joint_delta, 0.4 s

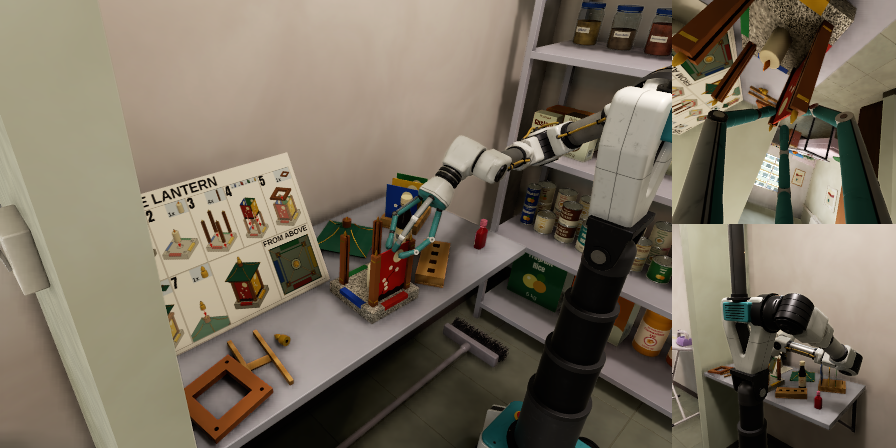R joints 53 16 -87 120 43 -52 -72, 365 307 176, 3 77 -64, -100 6 2, 28, tips 0 -21 199, 17 10 200, -17 11 199. Torso joints 521. Base. Camera -253 1062 808, 64 -58 -50, -67 -74 1

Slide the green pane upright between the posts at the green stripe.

R546534535555552466524488t500506499i492495498m507495499 B500500500
